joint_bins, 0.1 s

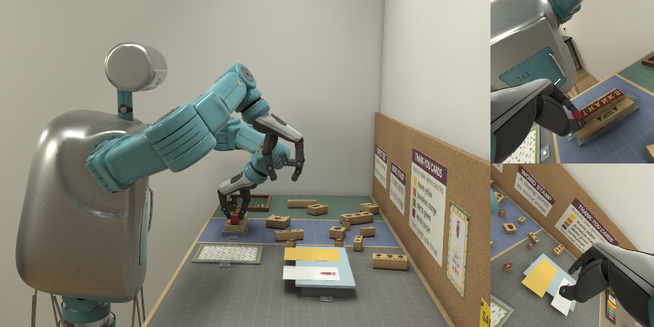R joints 138 65 -91 127 84 -97 75, 463 -283 1065, 0 0 -100, 96 -27 0, 17, tips 15 24 124, 16 69 126, 6 44 74. L joints 108 -7 -97 72 126 -114 -106, 396 6 906, 6 29 -96, 96 -27 -2, 8, tips 15 -30 124, 15 -60 126, 7 -45 63. Torso joints 192. Base. Camera 183 -1416 1276, 17 97 -16, 99 -17 0

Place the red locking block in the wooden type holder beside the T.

128 128 128 128 128 128 128 47 128 128 128 128 128 128 128 128 128 127 128 128 128 127 128 128 0 128 128 128 128 128 128 128 128 128 128 128 128 128
